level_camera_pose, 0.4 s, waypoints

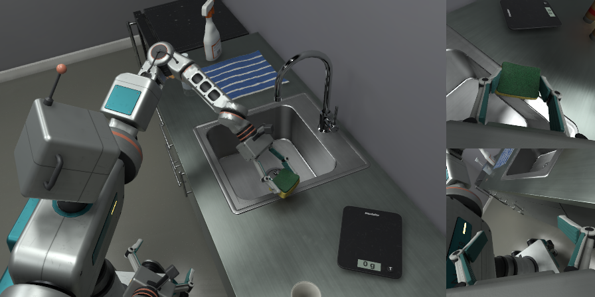R -255 957 595, 6 48 87, 81 49 -32, 144. L 86 1021 891, 55 68 -49, -66 0 -75, 78. Camera 1994, -7 69 72, 99 11 0
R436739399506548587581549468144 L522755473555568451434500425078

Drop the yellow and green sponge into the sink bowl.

L523768497567568470459500409077
